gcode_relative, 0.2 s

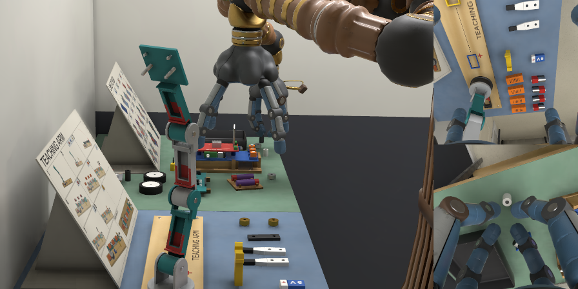R 389 -495 85, 0 0 -100, 86 51 0, 26, tips 0 -23 179, 23 0 179, 0 23 179, -23 0 179. L 479 333 287, 0 0 -100, -78 -63 0, 195, tips 0 110 179, 110 0 179, 0 -110 179, -110 0 179. Base. Camera 506 1751 652, 2 -96 -27, -100 -2 2

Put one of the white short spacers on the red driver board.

T1 G91 G1 X-0.2 Y1.3 Z-16.9
